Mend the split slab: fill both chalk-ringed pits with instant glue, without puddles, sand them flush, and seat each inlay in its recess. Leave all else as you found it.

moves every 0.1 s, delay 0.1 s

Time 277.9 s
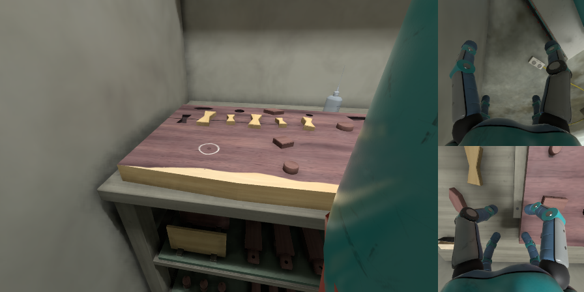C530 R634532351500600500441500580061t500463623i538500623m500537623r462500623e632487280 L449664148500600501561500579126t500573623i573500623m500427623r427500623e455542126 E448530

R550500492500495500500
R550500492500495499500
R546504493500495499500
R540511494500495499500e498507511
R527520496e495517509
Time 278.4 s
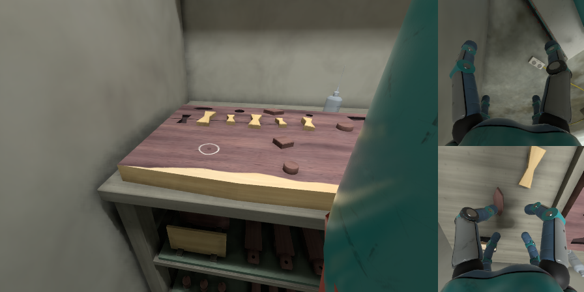C530 R661534347500600500433500574061t500463623i538500623m500537623r462500623e632486280 L449665148500600501561500579126t500573623i573500623m500427623r427500623e455542126 E448530

R513527498e496516506
R505528500
R501525500
R500514500500500500500
hold
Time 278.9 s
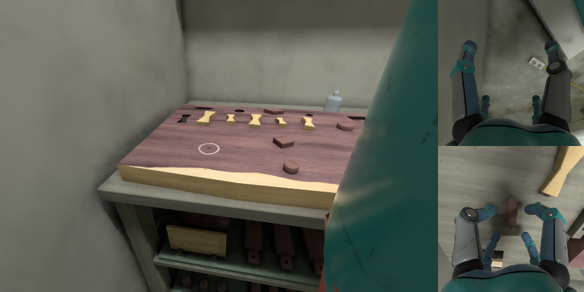C530 R666548346500600500432500574061t500463623i538500623m500537623r462500623e630494283 L448664148500600500561500579126t500573623i573500623m500427623r427500623e455542126 E448530

hold
hold
hold
R499505498t500505500i495500500m500495500r505500500
R499511496500501500500
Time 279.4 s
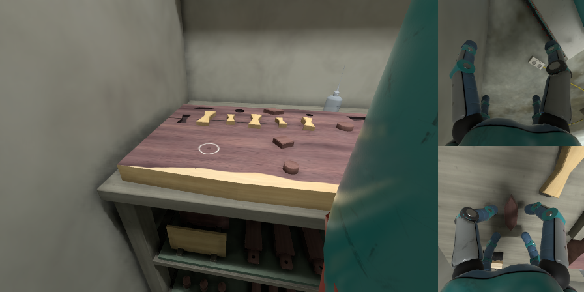C530 R666548346500600500432500573061t500463623i538500623m500537623r462500623e630494284 L449664148500600500561500579126t500573623i573500623m500427623r427500623e455542126 E448530

R500513497t500505500i495500500m500494500r505500500
R500512499500501500500t500505500i495500500m500494500r505500500
Rt500505500i495500500m500494500r505500500
R499501500t500505500i495500500m500494500r505500500
R500499500t500505500i495500500m500494500r505500500
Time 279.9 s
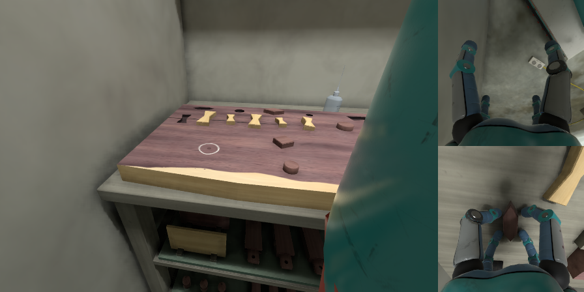C530 R666554345500600500433500574044t500471623i530500623m500529623r470500623e629497283 L449664148500600500561500579126t500573623i573500623m500427623r427500623e455542126 E448530

Rt500505500i495500500m500494500r505500500
Rt500505500i495500500m500494500r505500500
Rt500505500i495500500m500494500r505500500
Rt500501499i498500499m500497499r501500499
Rt500504498i493500497m500492496r507500497
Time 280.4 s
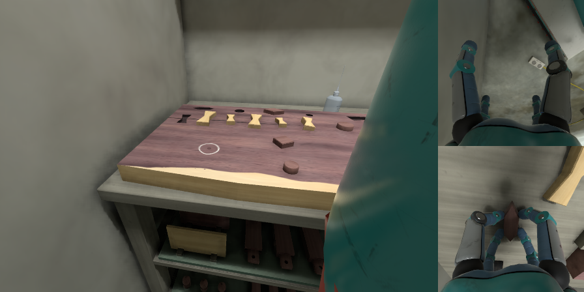C530 R666554345500600500433500574033t500477624i526500624m500523624r474500624e629497283 L449664148500600501561500579126t500573623i573500623m500427623r427500623e455542126 E448530

Rt500507496i488500495m500487494r512500495
Rt500510496i486500494m500485493r514500494
Ri487500495m500486494r513500495
hold
R500496500t500508497
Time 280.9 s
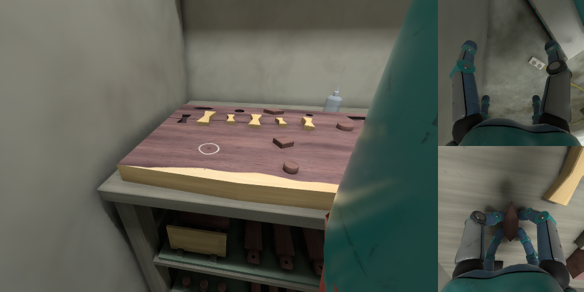C530 R666554345500600500433500574031t500478622i524500622m500522623r476500622e629497283 L449664148500600501561500579126t500573623i573500623m500427623r427500623e455542126 E448530

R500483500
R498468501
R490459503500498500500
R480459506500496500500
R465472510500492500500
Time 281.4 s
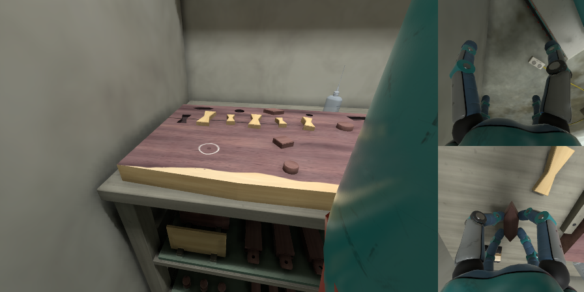C530 R663540346500600500432500573031t500478622i524500622m500522623r476500622e631492281 L448664148500600500561500579126t500573623i573500623m500427623r427500623e455542126 E448530

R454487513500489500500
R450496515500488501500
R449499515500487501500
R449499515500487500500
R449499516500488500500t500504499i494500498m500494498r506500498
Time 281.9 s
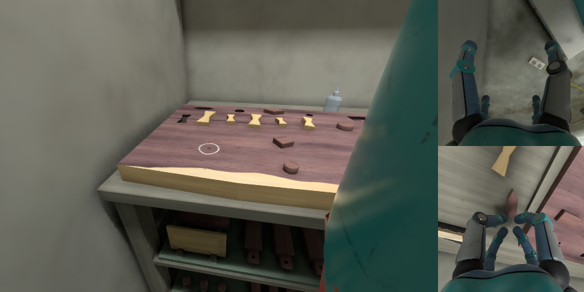C530 R638535353501600500417500556014t500484620i514500619m500512619r485500619e631493281 L449664148500600500561500579126t500573623i573500623m500427623r427500623e455542126 E448530

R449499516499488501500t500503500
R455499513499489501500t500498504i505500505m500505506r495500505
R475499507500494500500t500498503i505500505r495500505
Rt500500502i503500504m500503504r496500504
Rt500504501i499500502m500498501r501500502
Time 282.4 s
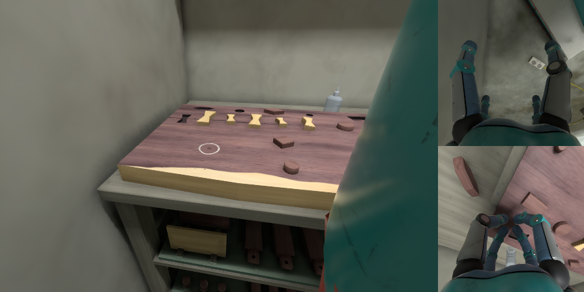C530 R617535359501600500409501542015t500484623i515500622m500513623r484500622e629495289 L449664148500600500561500579126t500573623i573500623m500427623r427500623e456542126 E448530

R500499500500500500500t500498501i503500501m500502501r497500501
Rt500487500i512500500m500515500r489500500
Rt500478500i521500500m500524500r480500500
Rt500475500i525500500m500527500r476500500
hold
